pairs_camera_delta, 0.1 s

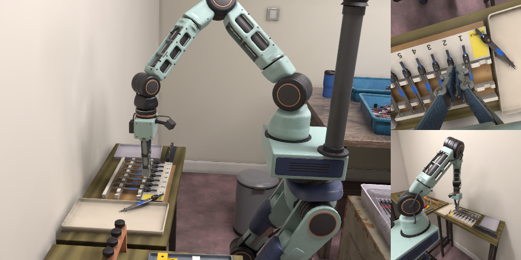R -157 128 1410, -3 94 33, -5 33 -94, 2. Base. Camera 1471, 4 -94 -33

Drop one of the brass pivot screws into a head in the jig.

position x=-5 y=+23 z=-16 rotation rx=-0.3 ry=-0.1 rz=+0.0 grip=-2 | base forward=+0 left=+0 turn_left=+0.0
